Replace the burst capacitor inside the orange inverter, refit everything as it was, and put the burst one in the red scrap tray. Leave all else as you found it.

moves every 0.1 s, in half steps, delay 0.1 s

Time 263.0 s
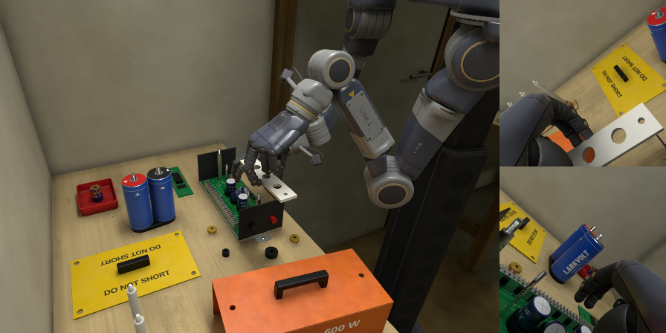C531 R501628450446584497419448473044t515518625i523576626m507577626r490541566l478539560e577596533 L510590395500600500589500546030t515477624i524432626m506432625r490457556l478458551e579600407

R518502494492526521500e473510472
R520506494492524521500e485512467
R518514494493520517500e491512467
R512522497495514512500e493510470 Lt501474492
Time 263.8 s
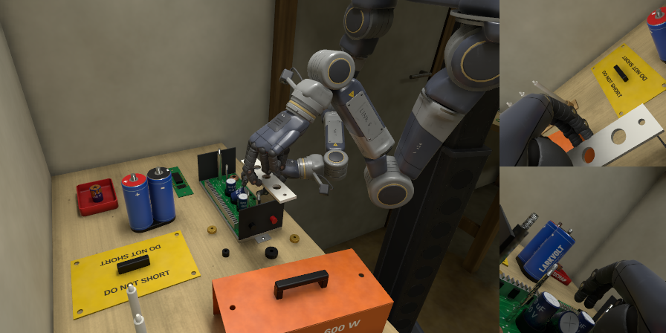C531 R505634449430571505428430496044t515518625i523576626m507577626r490541566l478539560e571599524 L510590395500600500589500546030t514477624i524432626m506431626r490457556l478458551e579600407

hold
R494504501
R486510501e494502497
R484512501e491500495
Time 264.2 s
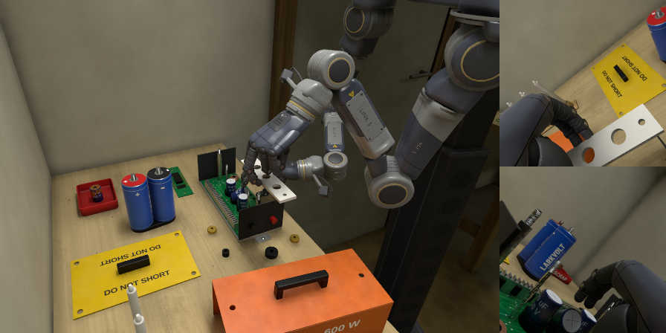C531 R505635449430571506428430495044t515518625i523576626m507577625r490541566l478539560e571599523 L510590395500600500589500546030t514477624i524432626m506431626r490457556l478458551e580600407

R484512501e493500495
R484512501
R488510501
R494504501
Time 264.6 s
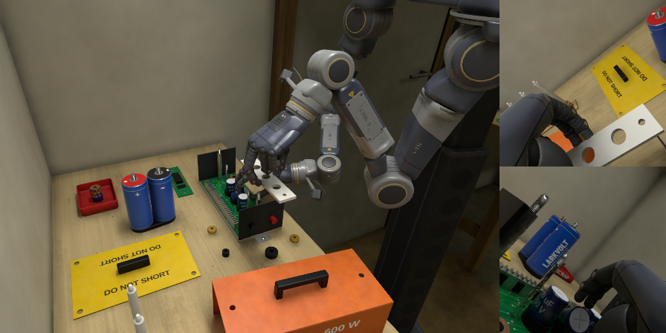C531 R500638449430572506428431496044t515518625i523576626m507577626r490541566l478539560e570599522 L510590395500600500589500546030t514477624i524432626m506431626r490457556l478458551e580600407

hold
hold
Rt500505500i500495500m500495500
Rt500506500i500494500
Rt500506500i500494500m500495500
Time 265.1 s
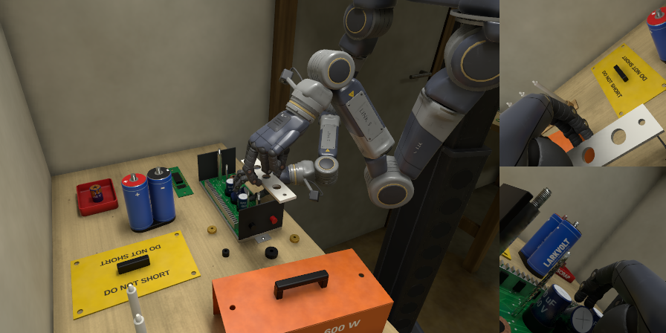C531 R500639449430572505428431495038t515520625i523573626m507574626r490541566l478539560e570600522 L510590395500600500589500546030t514477624i524432626m506431626r490457556l478458551e579600407

Rt500505500i500494500m500494500
Rt500505500i500494500m500495500
Rt500505500i500493500m500494500
Rt500501499i500497499m500499499
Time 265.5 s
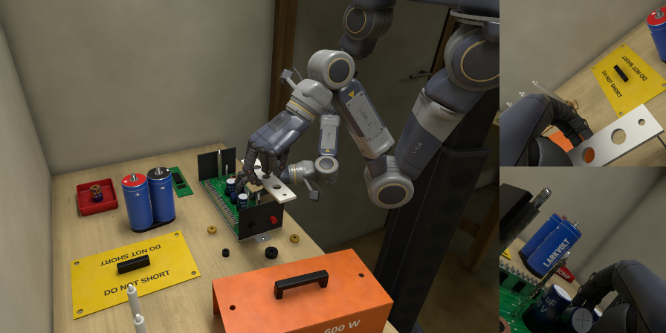C531 R500639449430572505428430495027t515526625i524568626m507568626r490541566l478539560e570600522 L510590395500600500589500546030t514477624i524432626m506431626r490457556l478458551e579600407

Rt501506498i500495498m499497498l501500499
Rt501512497i499493498m499495498r500500497l501500497
R502500500t501516496i499491498m500493498
Rt501514496r500500497l501500497
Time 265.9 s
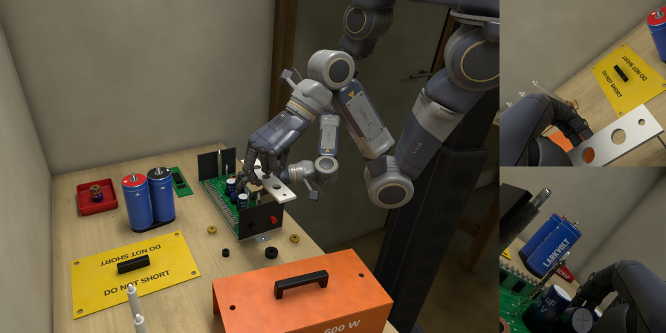C531 R499639449430571506428430495025t515527624i524567626m506567625r490541565l479539558e570600522 L510590395500600500589500546030t514477624i524432626m506431626r490457556l478458551e580600407

Rr500500497l501500498
Rl500500498
Rt501511498i498492498m499494498r500500497l500500498
Rt501509498i498493498m499495498l500500498
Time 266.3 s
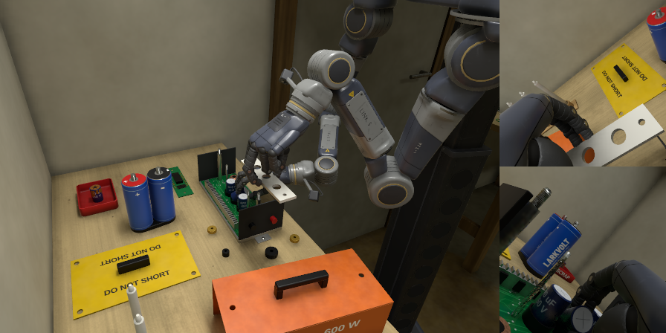C531 R499639449430571506428430495024t515528624i524566626m507567625r490540561l479540555e570600522 L510590395500600500589500546030t514477624i524432626m506431626r490457556l478458551e579600407

R502498500r500501497l500501498
R502490500l500501498
R502482500
R500478500500500498500m501496499r499501498l500501499
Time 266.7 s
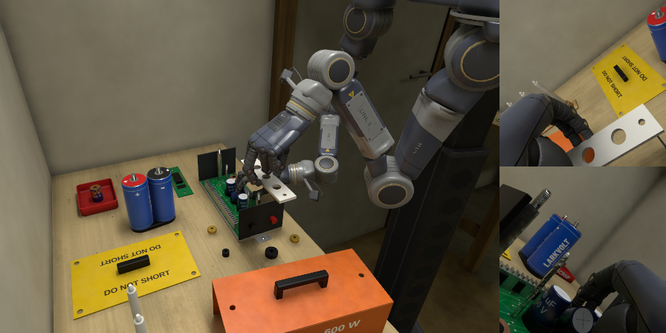C531 R500638449430572506428431495024t515527624i524566626m506566625r490541558l479541552e570599523 L510590395500600500589500546030t514477624i524432626m506431626r490457556l478458551e579600407

R500480502501498494500
R498484502503494486500
R494490503504490480500
R494494501504488476500
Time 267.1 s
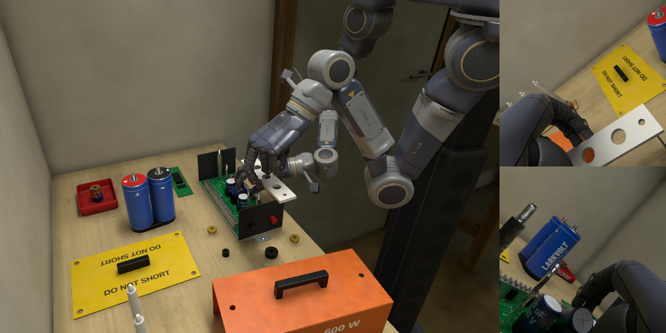C531 R499634449436577504423437492024t515527624i524566626m507567625r490542556l478541551e568598526 L510590395500600500589500546030t514477624i524432626m506431626r490457556l478458551e579600407

R494496501504486474500
R494496501504486474500
R494494501504488474500
R492494501504488474500
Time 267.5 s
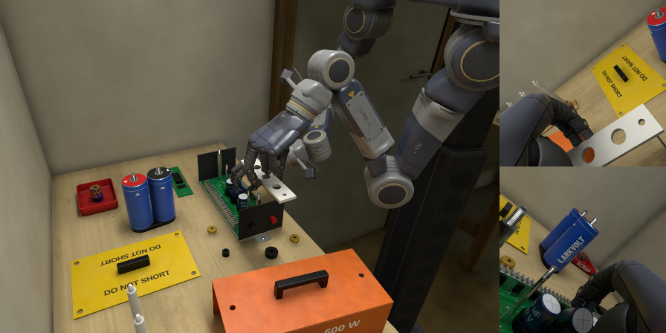C531 R498634449451587502414452483024t515527624i524566626m507567625r490542556l478541551e567596529 L510590395500600500589500546030t514477624i524432626m506431626r490457556l478458551e579600407

R492496501506488473500e502500500 Lt503475492m500512495
R494496501506486473500e499502494
R494496501504486474500
R494496501504488476500
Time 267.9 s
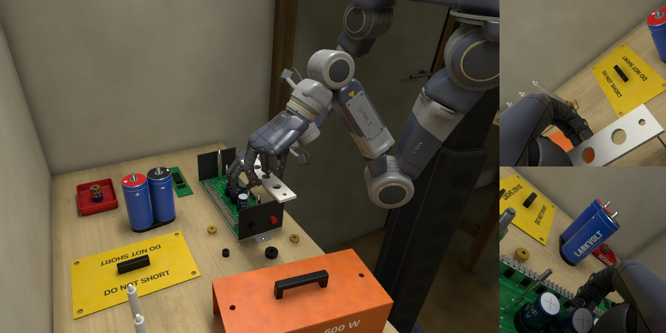C531 R497634450472596501408473472024t515527624i524566626m507567625r490542556l478541551e566596529 L510590395500600500589500546031t515477624i524432626m507431625r490457556l478458551e580600407

R494496501504488476500
R494498501506488473500
R494498501506486473500
R494498499504486474500
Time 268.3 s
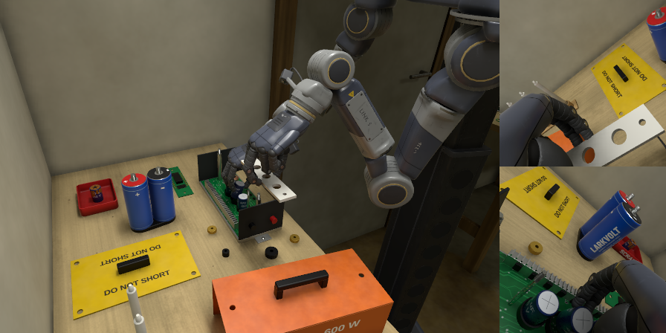C531 R496633450489599503407490464024t515527624i524566626m507567625r490542556l478541551e562596528 L510590395500600500589500546031t515477624i524432626m507432625r490457556l478458551e580600407

R492498501504488474500
R494498501504490478500
R496496498502492482500
R500498498501494488500
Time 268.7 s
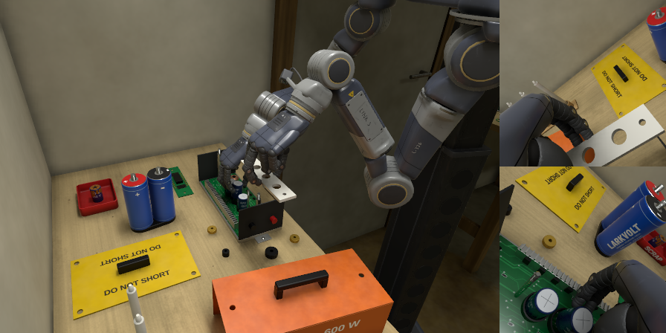C531 R494633450509599506412511454024t515527624i524566626m507567625r490542556l478541551e549591527 L510590395500600500589500546031t515477624i524432626m507432625r490457556l478458551e580600407

R500498500501496492500
hold
hold
hold
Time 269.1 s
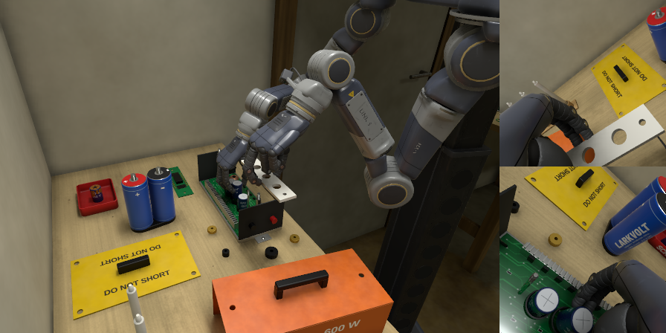C531 R494633450515599507414516452024t515527624i524566626m507567625r490542556l478541551e547590527 L510590395500600500589500546031t515477624i524432626m507432625r490457556l478458551e580600407

R502504498
R500510498
R500512500
R502514500
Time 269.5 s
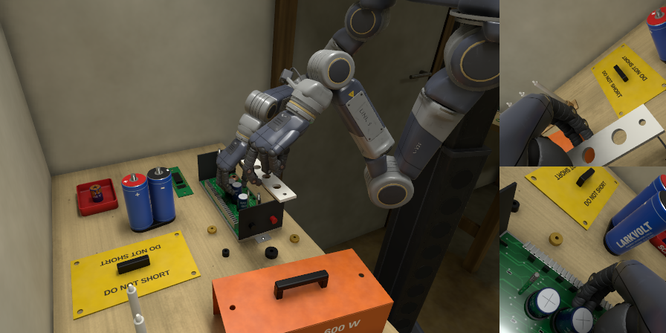C531 R494635449515599507414516452024t515527624i524566626m507567625r490542556l478541551e548590527 L510590395500600500589500546031t515477624i524432626m507432625r490457556l478458551e580600407

R502514500
R502512500
R502506500
hold
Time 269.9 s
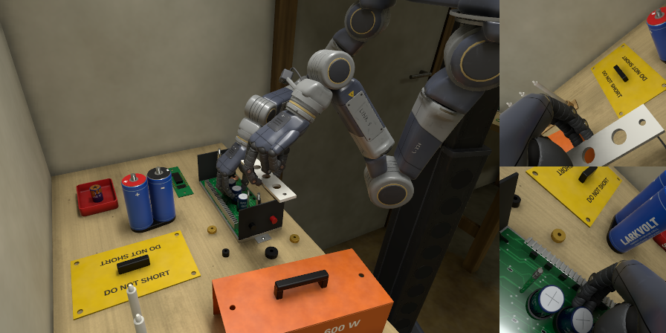C531 R494637449515599507414516452024t515527624i524566626m507567625r490542556l478541551e549591526 L510590395500600500589500546031t515477624i524432626m507432625r490457556l478458551e580600407

R502500500
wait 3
Rt501505499i500497499m500498499r500501500
Rt500499500i500499500m500499500r500500499
Rt500499500i500502500m500502500r500499500
Rt500498500i500503500m500503500r500499500
Rt500497500i500504500m500504500
Rt500496500i500504500m500504500r500501500 Lt504474492
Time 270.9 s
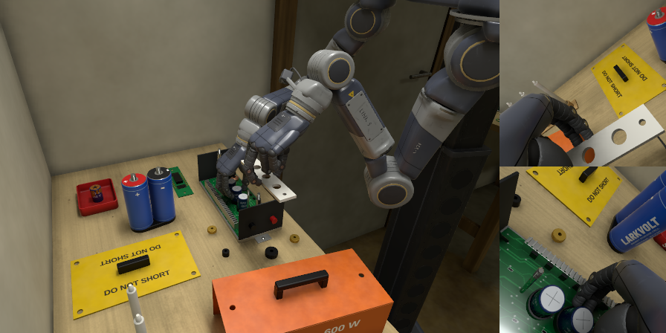C531 R494638449515599507414516452030t515524624i524569626m507570625r490541556l478541551e549591526 L510590395500600500589500546031t515477624i524432626m507432625r490457556l478458551e580600407

Rt500497500i500504500r500499502l500499501
Ri500502500r500501504l501497503
R502488500r500499505l501498505
R502468500l500500504
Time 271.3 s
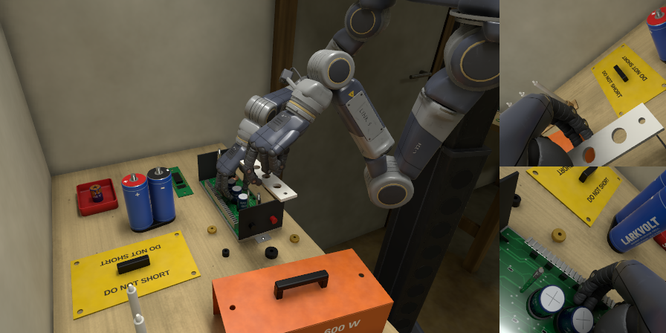C531 R494637449515599507414516452036t515522624i524573626m507572625r490541560l479539555e548591526 L510590395500600500589500546031t516477624i524432626m507432625r490457556l478458551e580600407

R500450504500498500500r500500502l500500503
R499440510498492502500r500500502e477480516
R490436527496476504500r500500502l501500502 L499506512
R478432550495456507500r500500502 L491518537
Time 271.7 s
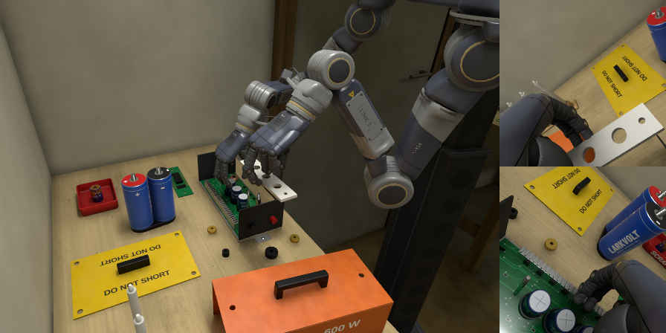C531 R493626451513599507416515448036t515521624i524573626m507572625r490541563l478539557e546588528 L510590395500600500589500546031t516477624i524432626m507432625r490457556l478458551e580600407

R470428567491444509500r500500502l500500502 L484530562
R469428573491440507500r500500502 L477538580
R470432569491444507500l500500501 L476544591
R475440558491450507500 L476548593
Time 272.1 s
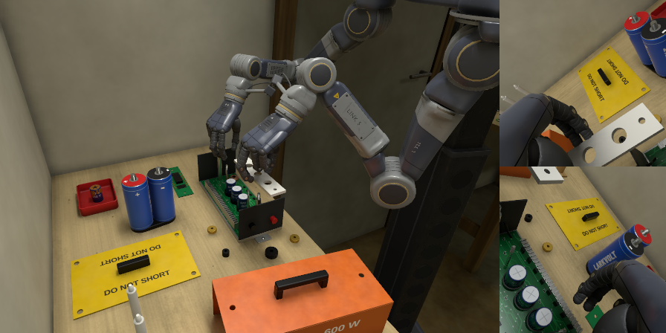C531 R485609467504600504448505415036t515521624i524573626m507572625r490541566l478539560e544577544 L505599413500600500589500546031t516477624i524432626m507432625r490457556l478458551e583601409

R482452546493460507500 L474548591t501474492
R489466529496472504500 L474546589
R493480515498484502500 L476544589
L476546591
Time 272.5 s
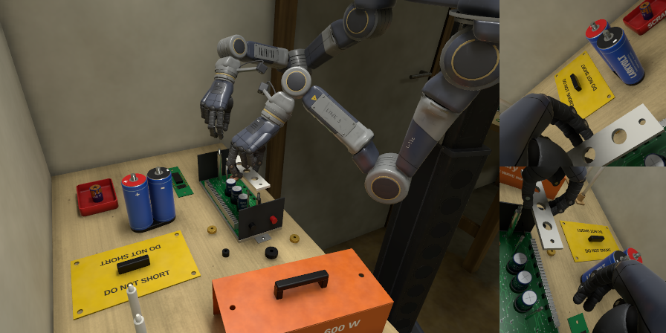C531 R482602475500600500468500405036t515521624i524573626m507572625r490541566l478539560e543573548 L499609433500600500589500546031t515477624i524432626m507432625r490457556l478458551e581600413

R502498500500498500500 L478544584
L480540572
L486536549
L496532522
